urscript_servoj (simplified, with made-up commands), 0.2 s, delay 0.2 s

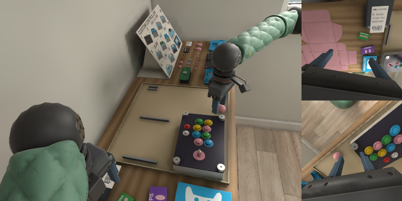R joints 87 46 -84 121 -90 94 -96, 650 -133 897, 0 1 -100, 16 99 1, 50. L joints 107 62 -93 104 100 -99 43, 741 393 1043, 0 0 -100, 0 -100 0, 110. Torso joints 539. Base. Camera 514 461 1447, 46 -61 -65, -84 -52 -11
right: servoj([1.5191, 0.8034, -1.4623, 2.1078, -1.5768, 1.6397, -1.6767])
right: rq_move(139)
left: servoj([1.8614, 1.0778, -1.6204, 1.8194, 1.7507, -1.7313, 0.7529])
left: rq_move(0)
set_torso([0.539])
set_base([0.000, 0.000, 0.0000])

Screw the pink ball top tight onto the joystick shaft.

right: servoj([1.4824, 0.9156, -1.4681, 2.1184, -1.6070, 1.6222, -1.8637])
left: servoj([1.8614, 1.0778, -1.6204, 1.8172, 1.7510, -1.7319, 0.7511])
set_base([0.000, 0.000, 0.0001])
